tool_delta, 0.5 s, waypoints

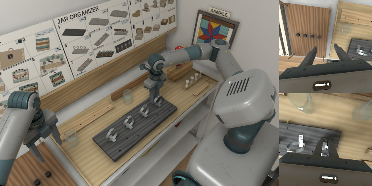R 82 831 834, 0 100 0, 71 0 70, 21. L -346 702 433, 0 100 0, 51 0 86, 77. Base. Camera 887, 0 68 73, 100 0 0

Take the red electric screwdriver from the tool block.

R502505476500500503499 L500500500 B500500500
